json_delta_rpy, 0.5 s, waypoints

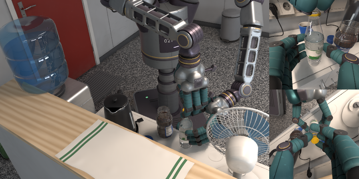R 861 -95 1033, 0 0 -100, 98 19 0, 13, tips 0 -19 230, 37 -1 229, 0 22 234, -37 16 235. L 863 -106 891, 35 -90 -26, -93 -36 0, 52, tips 0 42 231, 37 -37 234, 0 -38 234, -37 -40 234. Camera 1779 -383 1870, -80 5 -60, 15 98 -11

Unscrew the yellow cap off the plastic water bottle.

{"right": {"position": {"x": 0.8, "y": -1.3, "z": 12.6}, "rotation": {"roll": 0.0, "pitch": 0.1, "yaw": -1.8}, "grip": 0.00, "thumb": {"thumb_x": 0.0, "thumb_y": 20.0, "thumb_z": -9.0}, "index": {"index_x": 0.0, "index_y": -0.1, "index_z": 0.0}, "middle": {"middle_x": 0.0, "middle_y": -16.9, "middle_z": -6.9}, "ring": {"ring_x": 0.0, "ring_y": -17.9, "ring_z": -7.9}}, "left": {"position": {"x": 0.3, "y": -1.0, "z": -0.5}, "rotation": {"roll": -0.3, "pitch": 0.1, "yaw": 0.0}, "grip": 0.20, "thumb": {"thumb_x": 0.0, "thumb_y": -0.9, "thumb_z": 0.0}, "ring": {"ring_x": 0.0, "ring_y": 0.5, "ring_z": 0.0}}}
